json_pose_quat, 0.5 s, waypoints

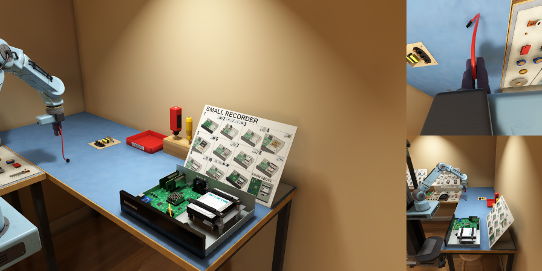R 516 379 140, 1 -1 -100, -100 0 -1, 5. Base. Camera -118 -935 656, 72 58 -37, 63 -78 2
{"arm": {"position": [0.516, 0.379, 0.140], "rotation": [0.000, -0.705, 0.709, -0.004], "gripper": 0.005}, "base": [0.000, 0.000, 0.000]}

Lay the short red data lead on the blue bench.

{"arm": {"position": [0.518, 0.448, 0.045], "rotation": [0.003, -0.705, 0.709, -0.001], "gripper": 0.000}}
